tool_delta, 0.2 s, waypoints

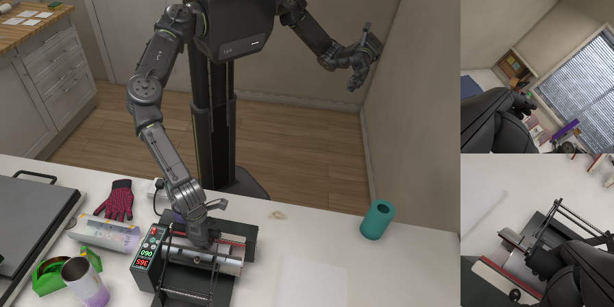R -55 781 483, 30 77 56, -18 63 -76, 39, tips 13 13 104, 17 65 105, 4 65 105, -10 66 102, -24 68 92. L 309 441 784, -93 2 -36, -36 -9 93, 81, tips 13 10 103, 18 -89 104, 3 -89 105, -11 -90 102, -24 -88 86. Camera 994, 0 70 72, 100 0 0

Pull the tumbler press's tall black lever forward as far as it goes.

R500499502500502501501t500499500i500500500m500500500r500500500l501501500 L500500500500500500500
